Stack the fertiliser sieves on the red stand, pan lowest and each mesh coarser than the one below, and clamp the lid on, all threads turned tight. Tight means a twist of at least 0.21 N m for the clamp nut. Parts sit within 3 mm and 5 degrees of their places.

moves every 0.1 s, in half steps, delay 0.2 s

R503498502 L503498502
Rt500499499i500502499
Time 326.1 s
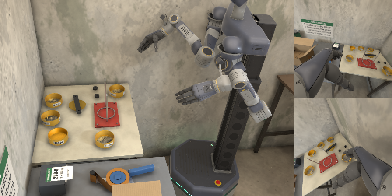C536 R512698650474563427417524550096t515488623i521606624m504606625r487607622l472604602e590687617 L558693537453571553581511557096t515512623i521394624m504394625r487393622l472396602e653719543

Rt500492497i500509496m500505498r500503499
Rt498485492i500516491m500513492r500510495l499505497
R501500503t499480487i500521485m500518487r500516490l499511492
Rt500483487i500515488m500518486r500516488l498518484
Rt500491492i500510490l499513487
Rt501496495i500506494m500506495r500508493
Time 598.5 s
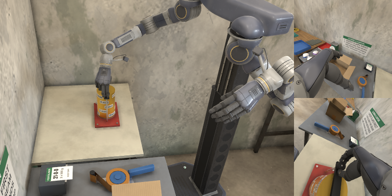C536 R459728577500600500485500401022t514528624i524565625m506565625r490543556l478542551e514661655 L567642450435571527549511587096t515512623i521394624m504394625r487393622l472396602e650668495

R501500503500548500500
R502500501500548500500
R502500501500550500500
R502500501500554500500
R502500501500560500500
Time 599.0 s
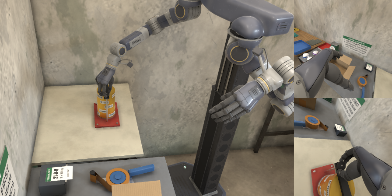C536 R460728577500600500441500419022t514528624i524566625m506564625r490543556l478542551e522664658 L567642450435571527549511587096t515512623i521394624m504394625r487393622l472396602e651668495

R502500501500566500500
R501498503500572500500
R501498503500576500500e533556426
R502500501502576501500
R502500501502576501500
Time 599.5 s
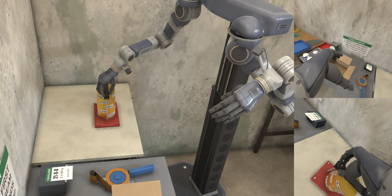C536 R460728577500600500406500467022t514528624i524566625m506564625r490543556l478542551e535681646 L567642450435571527549511587096t515512623i521394624m504394625r487393622l472396602e650668495

R502500504500578500500e482518436
R502500504501578498500
R501500503503576499500
R501500503502576501500e438488456
R503498502499572502500
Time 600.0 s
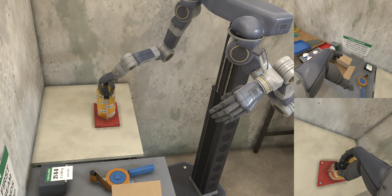C536 R460728577501600500408501539022t515528624i524566625m506564625r490543556l478542551e534689627 L567643450435571527549511587096t515512623i521394624m504394625r487393622l472396602e650668495

R503498502500546500500
hold
hold
hold
R502498504500494500500t502514496i499492498m500494498
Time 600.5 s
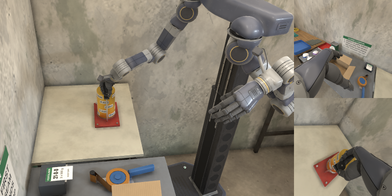C536 R460728577500600500438500579022t515528624i524566625m506564625r490543556l478542551e523686618 L567643450435571527549511587096t515512623i521394624m504394625r487393622l472396602e650668495

R502498504500488500500t499500500i500499500m500499500
R502498504500484500500t500499500i500501500m500502500
R502496501500476500500t499498500i500503500m500503500
R501498503499446502500t499497500i500504500m500504500e539510535
R501500503497416501500t499492500i500507500m500508500r500499502l500499501
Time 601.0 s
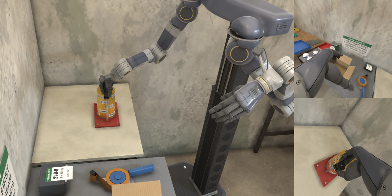C536 R460728577501600500432500574025t515526625i524567626m505565626r490543556l478542551e525687620 L567643450435571527549511587096t515512623i521394624m504394625r487393622l472396602e650668495

R501500503498402499500t500492500i499505500m500507500r500497503l500498504e570508554
R500498500500404500500t500496500r500498506l500499503e547494561
R502500501501436503500m501502500r500499504l501499506
R501500503499476502500
Rr500500502l501499504
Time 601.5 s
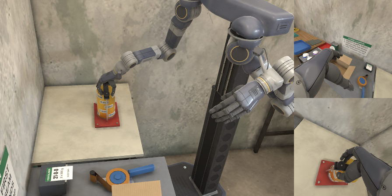C536 R460728577501600500400501508041t515518625i523574626m506574626r490540559l478540554e538688633 L567642450435571527549511587096t515512623i521394624m504394625r487393622l472396602e651668495

R500500500500500500500t500501500r500500502
R502500501r500500502
Rr500500502
Rt500507500i500493500m500492500r500500502
Rt500513500i500487500m500487500r500500502
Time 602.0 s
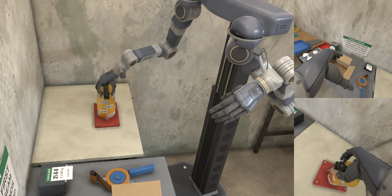C536 R460728577500600500400500497041t515519625i523574626m506575626r490540564l479539559e540688635 L567643450435571527549511587096t515512623i521394624m504394625r487393622l472396602e651668495

Rt500512500i500487500m500487500
Rt501504499i500498499m500498499
Rt501513495i499494497m499496496r500500498l500500498
Rt503524491i498489495m499492494r500500497
R502498501500510500500t503526490i498487495m499489495l501500497
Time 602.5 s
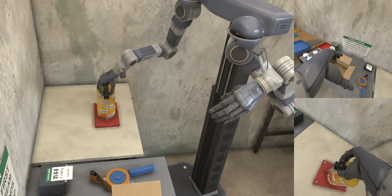C536 R460728577500600500400500498025t515526625i524567627m507565627r490540566l479539559e540688635 L567643450435571527549511587096t515512623i521394624m504394625r487393622l472396602e651668495

R502498501500532500500t503526491i498485496m500489496r500500497
R500498500500552500500r500500497l501501497
R500498500500560500500i498485496e469502463
R502498501500560500500r500500497l500500498
R502498501500560500500l500500498
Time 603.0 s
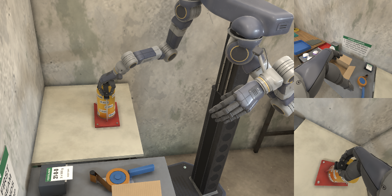C536 R460728577500600500402500520022t513529624i524566625m506564624r490540562l479539556e539690629 L567642450435571527549511587096t515512623i521394624m504394625r487393622l472396602e651668495

R502498501500560500500t507526490r500501497l500500498
R502498501500560500500e447486468
R502498501500550500500l500501498
R501498503500526500500r499501499
R501498503500508500500
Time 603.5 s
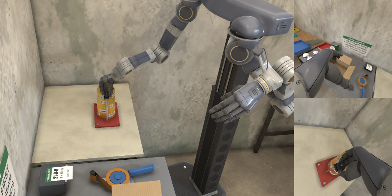C536 R460728577500600500429500570021t512529624i524566625m506564624r490541558l479540553e526687620 L567643450435571527549511587096t515512623i521394624m504394625r487393622l472396602e650668495

hold
Rt508526490r500501499l500501500
hold
hold
R500496504
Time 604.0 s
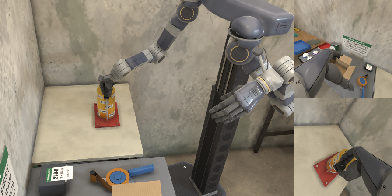C536 R460728577500600500438500578021t512529624i524566625m506564624r490542557l478541551e523687618 L567643450435571527549511587096t515512623i521394624m504394625r487393622l472396602e651668495

hold
hold
R500496504499494502500t505517495i498491497m500494498
R500496504499488502500t501503500i500498500m500499500
R501494503500486500500t500499500i500501500m500501500
R501494503500478500500t499498500i500503500m500503500
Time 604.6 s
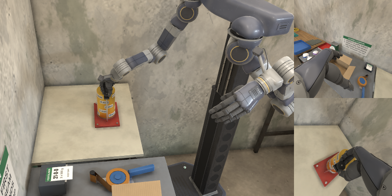C536 R460728577500600500436500577022t513528624i524566625m506564624r490542556l478542551e524687619 L567643450435571527549511587096t515512623i521394624m504394625r487393622l472396602e650668495

R501498503500450500500t500498499i500504500m500504500e537510531
R501498503500420500500t500495499i500506500m500507500r500499501l500499501
R501498503500410500500t501493500i500505500m500507501r500499504l500500503e571512545
R502498501500410500500l500499503e556500550
R502500501498408499500t501498501r500499507l501497504e528484563
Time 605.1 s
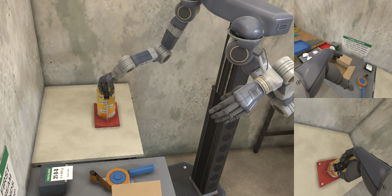C536 R460727577501600500411500546032t513523624i524571625m506569625r490542556l478541551e533689625 L567643450435571527549511587096t515512623i521394624m504394625r487393622l472396602e650668495

R499500502498406499500m500501500l501498505
R501500503500408500500r500499505l500500503e468446594
R501500503500412500500t501501500r500500502l500501503
R501500503498418499500r500500501
R502500501498424499500
